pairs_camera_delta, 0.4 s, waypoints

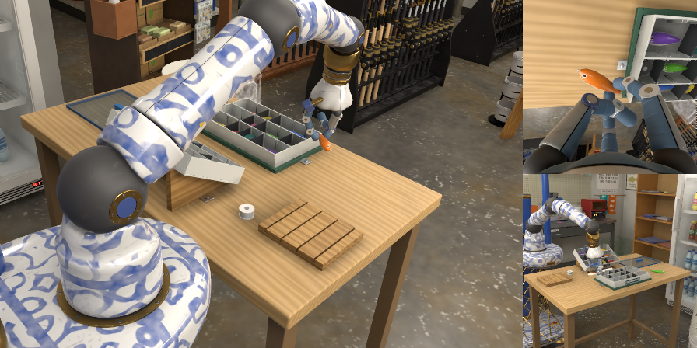R 143 -89 1205, -11 77 62, -31 -62 72, 20, tips 0 27 102, 13 6 147, -11 5 146. Base. Camera 647, 6 -84 -53

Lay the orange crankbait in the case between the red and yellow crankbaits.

position x=-105 y=-65 z=+70 rotation rx=+12.2 ry=-11.6 rz=-2.3 grip=-15 thumb thumb_x=+0 thumb_y=+1 thumb_z=+0 index index_x=-5 index_y=+0 index_z=-2 middle middle_x=+5 middle_y=-1 middle_z=-2 | base forward=+0 left=+0 turn_left=+0.0
